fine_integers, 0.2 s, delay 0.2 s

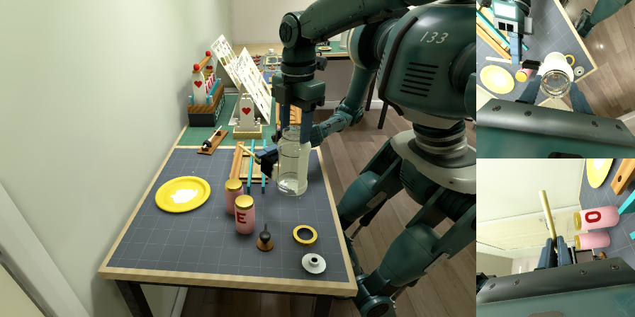R 444 -56 899, 90 44 2, 5 -5 -100, 9. L 390 50 1026, 0 1 -100, -39 92 1, 54. Base. Camera 586 569 1316, -11 -83 -54, -99 16 -5
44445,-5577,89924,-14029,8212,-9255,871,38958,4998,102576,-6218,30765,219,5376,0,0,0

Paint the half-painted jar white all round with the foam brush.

44433,-5566,89932,-14030,8202,-9227,0,38983,4712,102642,1756,31259,24,4391,-11,29,1
